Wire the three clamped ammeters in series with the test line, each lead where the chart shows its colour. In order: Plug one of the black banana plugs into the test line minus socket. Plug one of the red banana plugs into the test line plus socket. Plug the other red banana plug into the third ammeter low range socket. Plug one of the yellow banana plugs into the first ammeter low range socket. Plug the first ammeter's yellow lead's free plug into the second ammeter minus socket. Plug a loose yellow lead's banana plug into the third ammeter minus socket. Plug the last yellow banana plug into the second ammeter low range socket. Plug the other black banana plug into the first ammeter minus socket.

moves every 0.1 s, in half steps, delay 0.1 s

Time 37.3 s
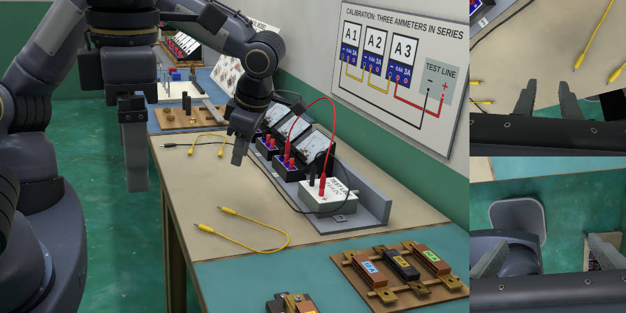C524 R475554362500600500528500404110e401497335 L505596459480595524465516408030e447508464

L477536464508518552500
L483536473505514544500
L487536485505510533500
L492532494505508519500
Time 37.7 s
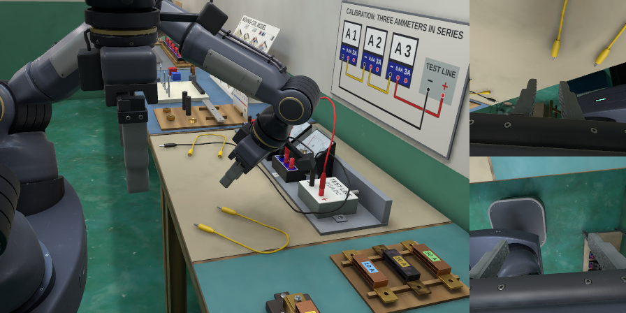C524 R475554362500600500528500404110e401497335 L501604451450580533449504414030e462525454

L496522498500504509500
L497510501
hold
hold
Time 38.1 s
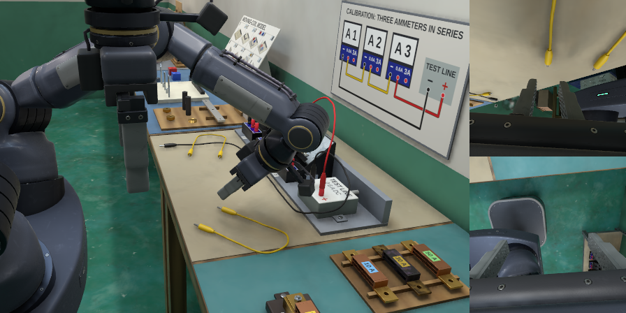C524 R475554362500600500528500404110e401497335 L500609450443574536446500416030e466532452

L499508502501500498491
L499520502
L499528502500498500500
L499530502
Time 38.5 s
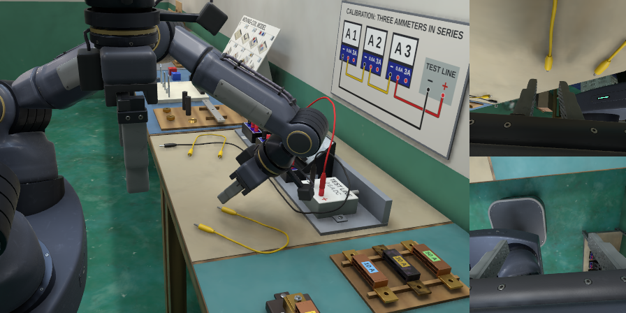C524 R475554362500600500528500404110e401497335 L500612450444574536446500416022e466533451

L499530502
L497528501
L497520501
L497512501
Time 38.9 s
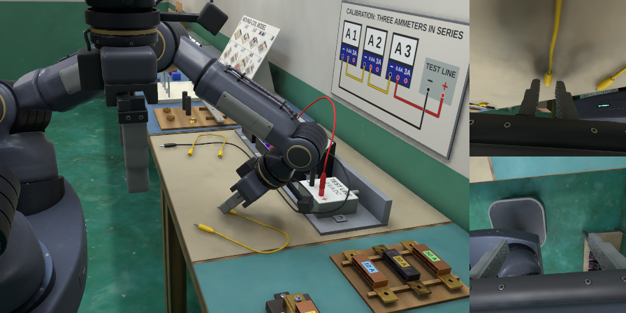C524 R475554362500600500528500404110e401497335 L500618450443574536447500415021e468537451

hold
hold
L499498502500500500479
hold
hold
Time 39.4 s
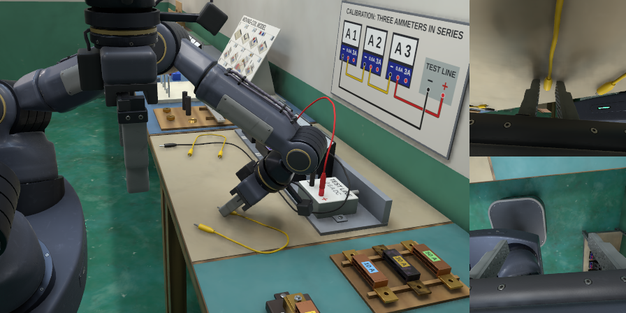C524 R475554362500600500528500404110e401497335 L500619450443574536447500415021e468538451

hold
hold
hold
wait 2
L498490505
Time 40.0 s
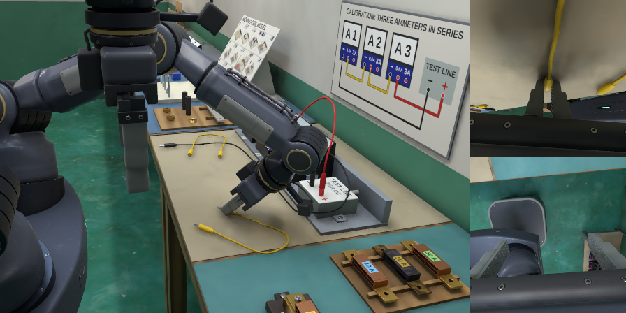C524 R475554362500600500528500404110e401497335 L500620450443574536447500415010e469538451

L498480514499500497500
L501462527497498492500
L503446538493498486500
L504432552491496476500
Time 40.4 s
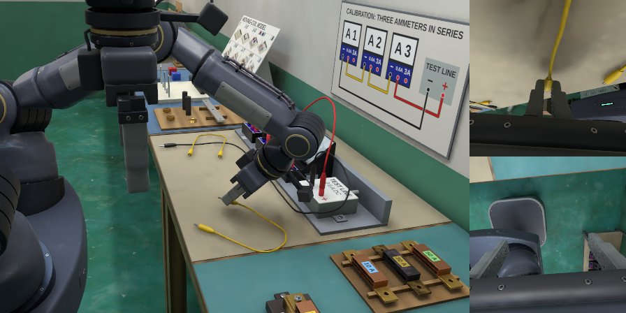C524 R475554362500600500528500404110e401497335 L501614454446577534447501415010e467533453

L501426562488494468500
L498436575486492463500
L495448587485492460500
L491464601483492460500
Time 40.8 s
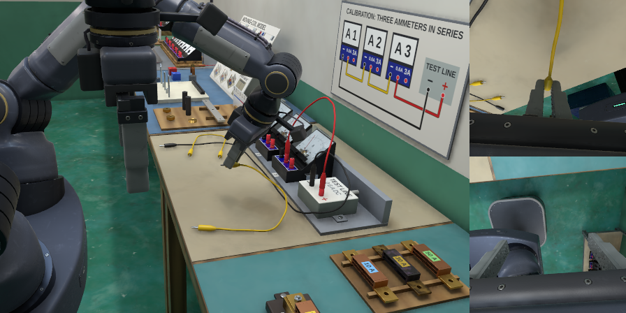C524 R474554362500600500528500404110e401497335 L501600469465591524452505412010e454515467

L486474612483492460500
L484482617485492460500
L484486615485492460500
L488486617485492460500
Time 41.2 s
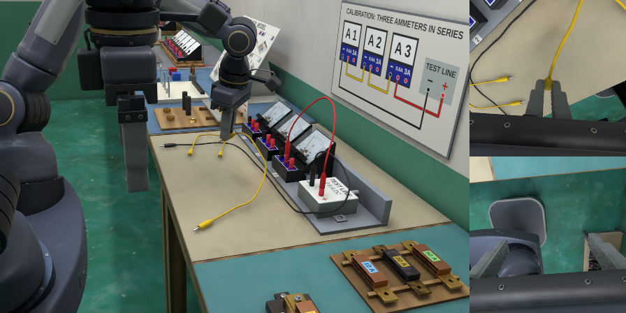C524 R474554362500600500528500404110e401497335 L498595493493599511459507409010e434502484

L492486619485492460500
L504490615485492460500
L516492612484492458500
L527492608485492459500
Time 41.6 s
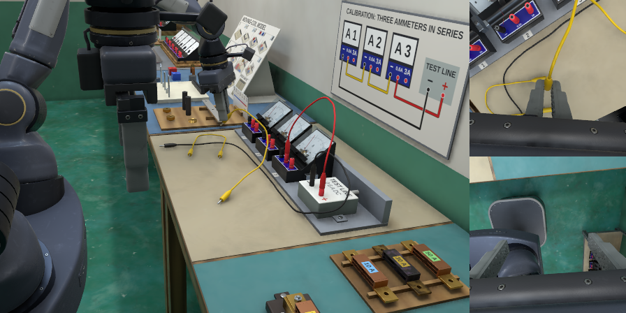C524 R474554362500600500528500404110e401497335 L498593519523597499467507406010e419500498

L532494610485492459500
L536498603485492460500
L537502595483492460500
L539510576485492460500
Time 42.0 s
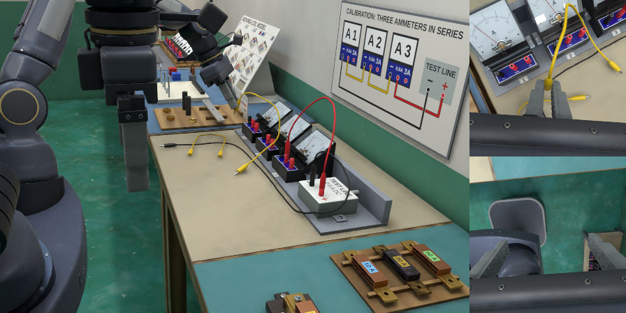C524 R474554362500600500528500404110e401497335 L506592542551585490475504403010e415506510

L539516556487494464500
L537520536489494471500
L533520519492496479500
L524514504
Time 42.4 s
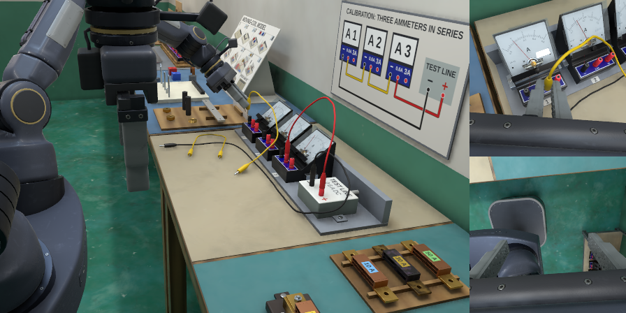C524 R474554362500600500528500404110e401497335 L514596554570570486480500402010e415517523

L515508500500500496500
L508502497
hold
hold
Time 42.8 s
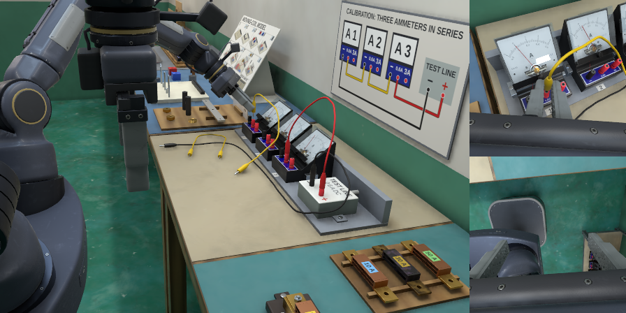C524 R474554362500600500528500404110e401497335 L517598554573567486480500402010e416521526

hold
hold
L499498497
L500498496
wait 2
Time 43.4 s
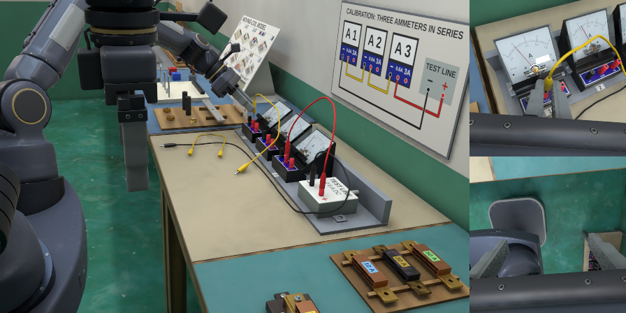C524 R474554362500600500528500404110e401497335 L517598554573567485480500402010e416520526

hold
L497500501
L497502503
L499504502
L500506500
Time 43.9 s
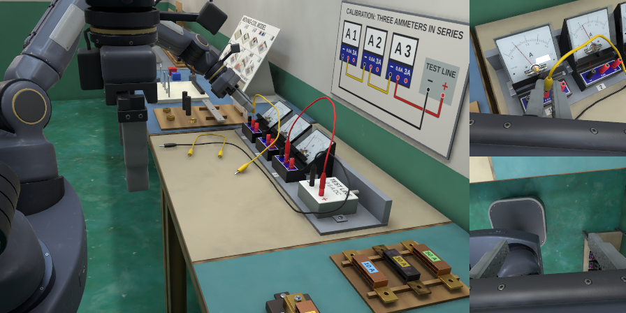C524 R474554362500600500528500404110e401497335 L517598554573567485480500402010e416521526

L498510499
L496512498
L498516499
L498518499499500502500
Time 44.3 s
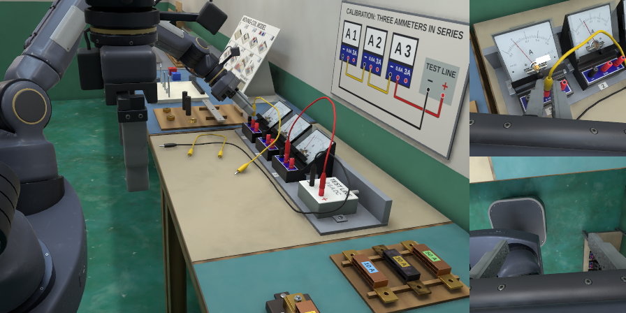C524 R474554362500600500528500404110e401497335 L517601554573567485480500402010e416522527

L498522499500500504500
L496524498502500505500
L496526498501500507500
L496524498
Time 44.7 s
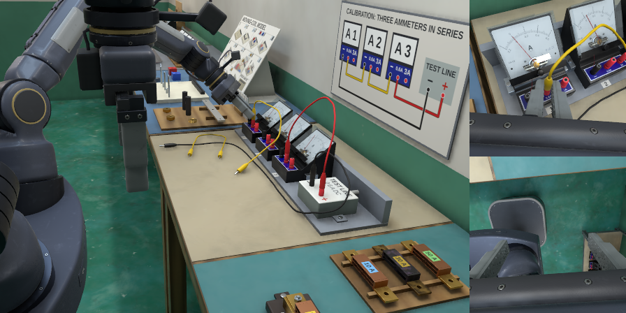C524 R474554362500600500528500404110e401497335 L517603554572568486480501402010e417523528

L496526498
hold
hold
L496516498500500504500
L498508499499500502500
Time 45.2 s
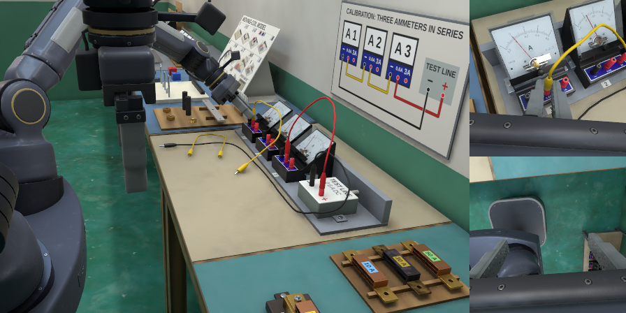C524 R474554362500600500528500404110e401497335 L517603554572567486480501402010e417524528

L498500499
L498496499498500499500
hold
hold
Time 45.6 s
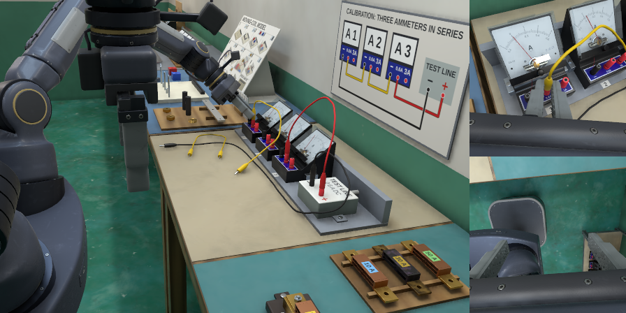C524 R475554362500600500528500404110e401497335 L517603554573567485480500402010e417523528

hold
hold
L498494499
hold
hold
L498494499501500498510
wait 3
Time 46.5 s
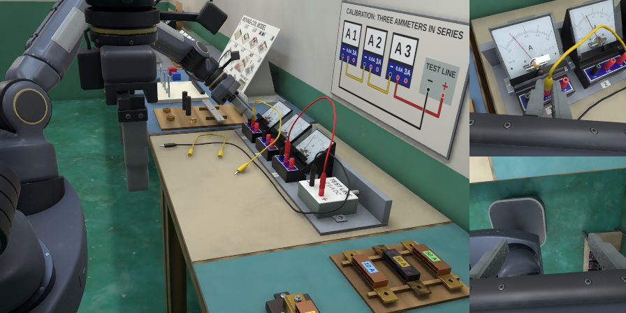C524 R474554362500600500528500404110e401497335 L517603554573567485480500402010e417523528

hold
hold
L495496498
L489490500
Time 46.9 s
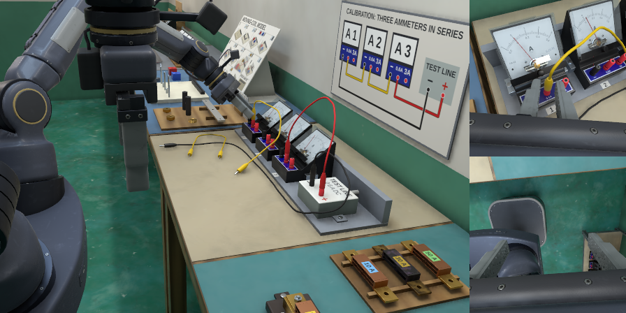C524 R474554362500600500528500404110e401497335 L517603554573567485480500402020e416523528

L477478503
L463466505499500502500e479472482
L453452508499496506500
L446436509496492514500
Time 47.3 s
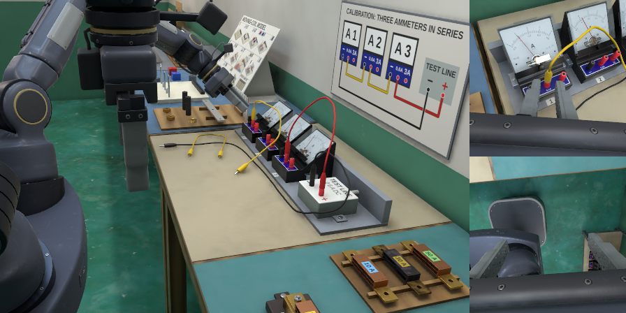C524 R474554362500600500528500404110e401497335 L511597556572567485481499402020e413520526

L451430498492486523500
L462428483490478533500
L476442455488472543510
L491460426485468548500
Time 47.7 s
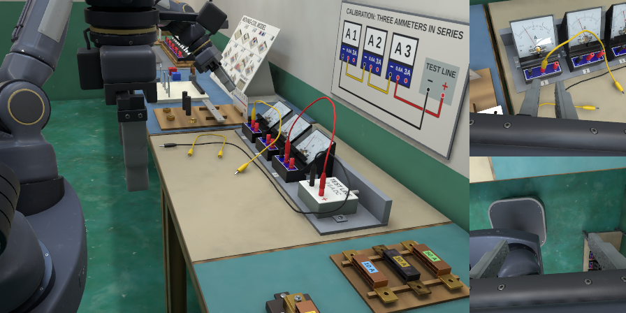C524 R474554362500600500528500404110e401497335 L502582554559580490495491401020e410508516

L504480401485468548500
L512494383488468547500
L517506372487466549500
L517518376485466548500
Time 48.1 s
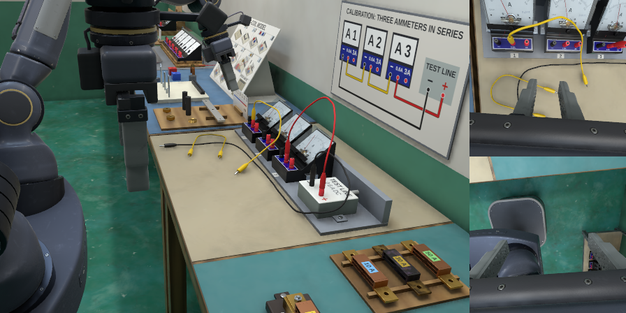C524 R474554362500600500528500404110e401497335 L503579531530595491524484404030e417502503

L515534391485468548500
L514552403485468548500
L512570418484468546500
L508584432484468546500
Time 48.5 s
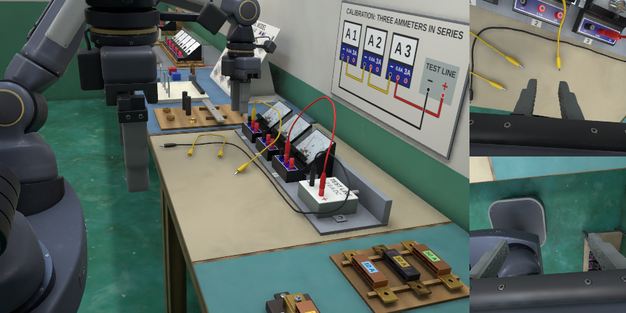C524 R475554362500600500528500404110e401497335 L507588508497599484552488415030e434507496

L504582451487472540500
L504570467491478531500
L502552481493484521500
L499532493495492511500
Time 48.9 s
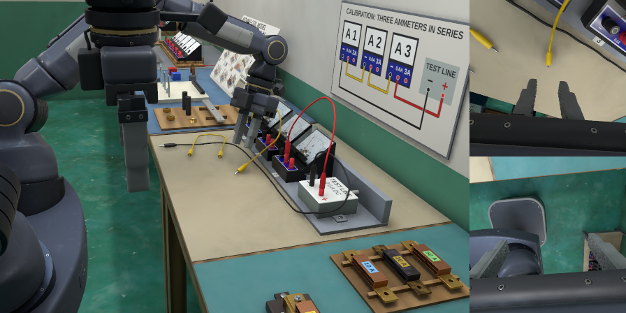C524 R475554362500600500528500404110e401497335 L508605498474593473569499428030e452521494

L498518499
hold
hold
hold
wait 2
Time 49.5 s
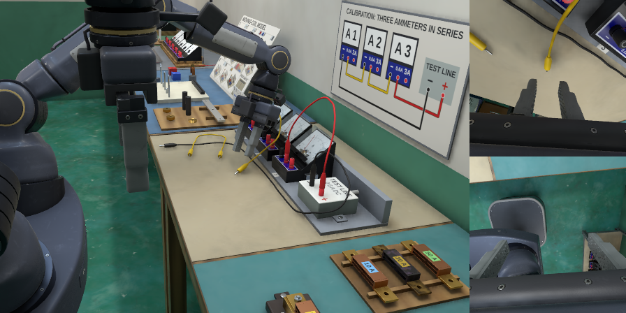C524 R474554362500600500528500404110e401497335 L508609498472591471571500429030e455525494

L497500501
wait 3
L500508500500500500491
L500520500
L498528499
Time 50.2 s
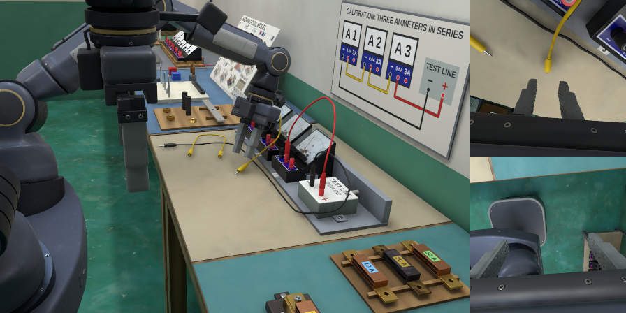C524 R474554362500600500528500404110e401497335 L508610498472591471571500429030e456526494

L497530501
L497530501
L498526499
L498518499
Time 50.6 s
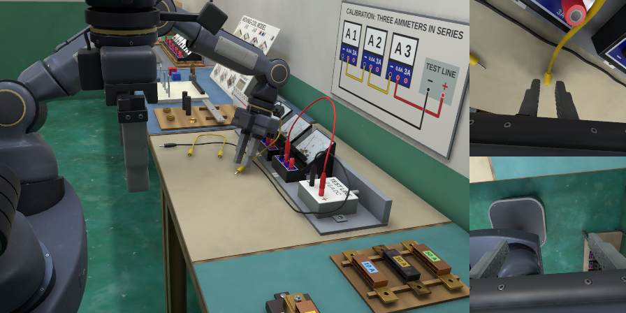C524 R474554362500600500528500404110e401497335 L508617498471591471571500429021e457529495

L498512499
hold
hold
L498498499500500500479
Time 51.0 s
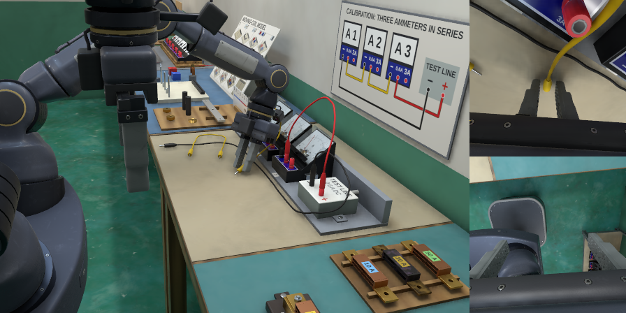C524 R474554362500600500528500404110e401497335 L508619498472591471571500429021e458530495

hold
hold
hold
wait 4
L499490502
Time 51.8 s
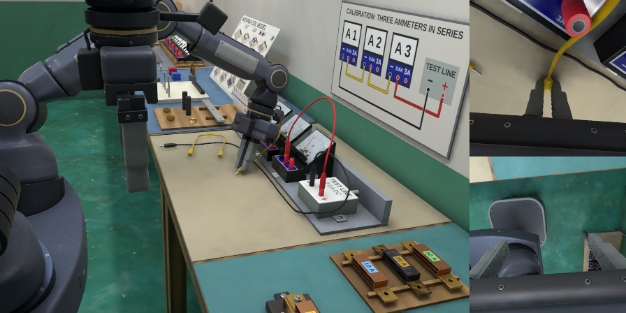C524 R474554362500600500528500404110e401497335 L508619498471591471571500429010e458530495

L500478504501500498500
L502458510506502492500
L503442514509506484500
L503430519515510476500
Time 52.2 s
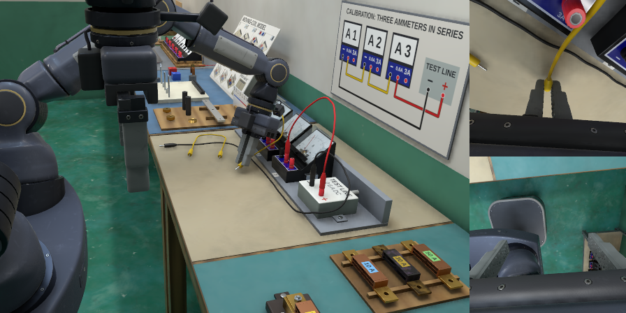C524 R475554362500600500528500404110e401497335 L509614499474593473570499429010e456527495

L504426526521514468500
L505432533523516462500
L508446543525516458500
L512462553526518455500
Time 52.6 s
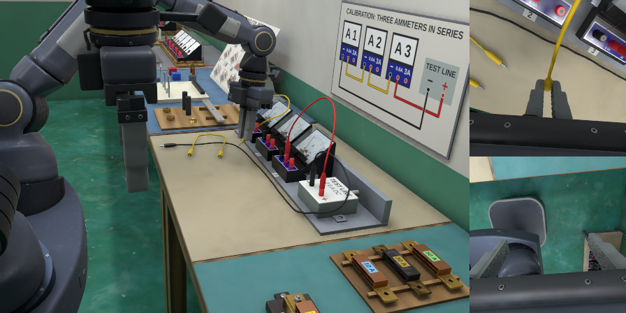C524 R474554362500600500528500404110e401497335 L510600505494599488562494422010e443512493

L514472558526518455500
L512480562526516457500
L512486562526516455500
L516494559527518453500
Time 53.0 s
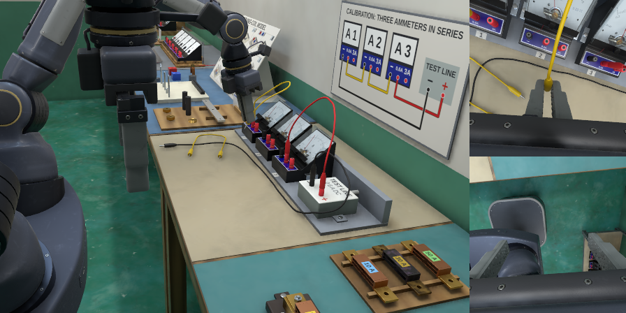C524 R474554362500600500528500404110e401497335 L513593517527596506549492413010e429503494

L520500550526518455500
L524508539525516458500
L527512527523514462500
L530516517517510470500
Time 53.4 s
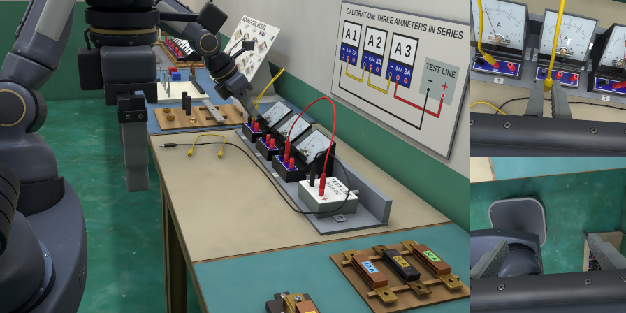C524 R474554362500600500528500404110e401497335 L517594528558580518535496406010e422502498

L528518510511506481500
L522514505507504490500
L512506503
L504500502
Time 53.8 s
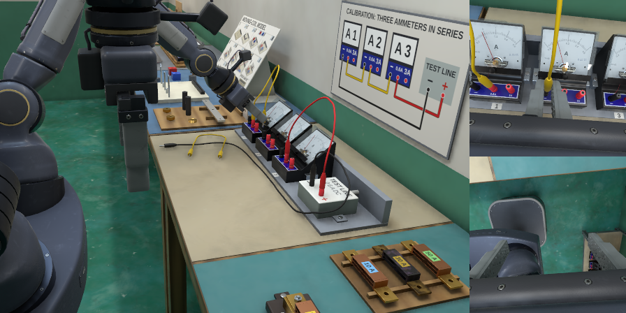C524 R475554362500600500528500404110e401497335 L523598531570568521529500404010e426505502

hold
hold
L498502499502500496500
L497504501501500494500
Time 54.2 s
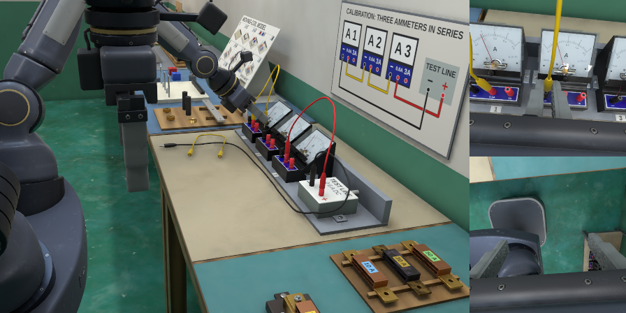C524 R474554362500600500528500404110e401497335 L524598531571567521529500404010e427506502

L499506502
L498508499501500498500
L499510497
L498512499
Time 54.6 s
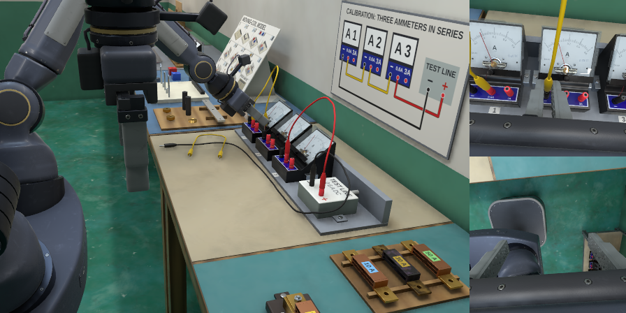C524 R474554362500600500528500404110e401497335 L524600532573565522529500404010e427507503

L497514501
L498520499499500502500
L498524499498500504500
L498522499498500505500
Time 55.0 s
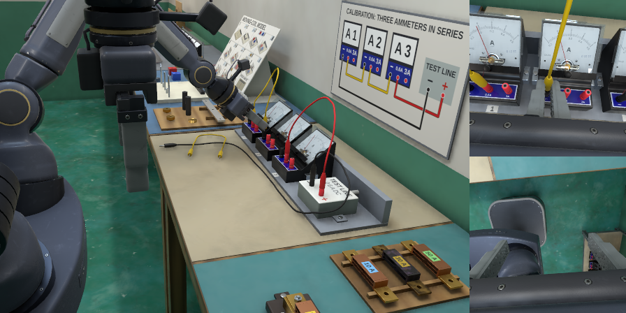C524 R474554362500600500528500404110e401497335 L524603532573565522529500404007e429508503

L498522499499500506500
L496522498499500506500
hold
hold
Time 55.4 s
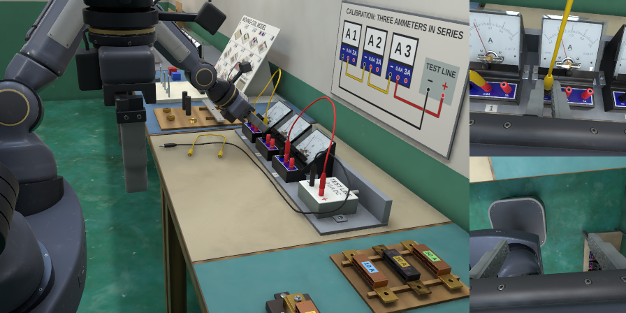C524 R474554362500600500528500404110e401497335 L524604532572566522529501404010e431509503

L496526498497500507500
L496530498496500509500
L496530498
hold
hold
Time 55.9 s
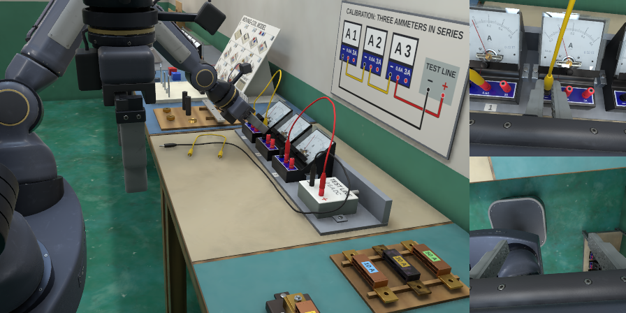C524 R474554362500600500528500404110e401497335 L524605532572566522529501404010e431509504

L496518498498500504500
L496508498500500500500
L498502499500500500500
L498496499500500500500
hold
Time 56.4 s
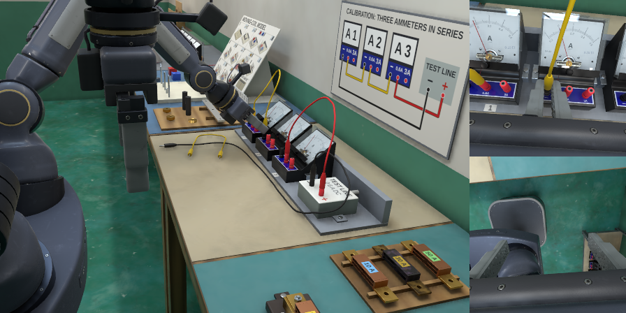C524 R474554362500600500528500404110e401497335 L524605532572565522529501404010e431509503

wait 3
L498504499
L498514499498500499500
L498520499497500501500
L498526499498500505500
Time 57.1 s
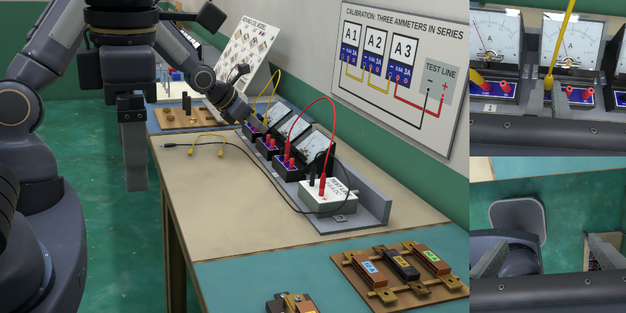C524 R474553362500600500528500404110e401497335 L524605532573565522529500404010e431509504

L496530498
L496534498499500508500
hold
L496534498496502509500
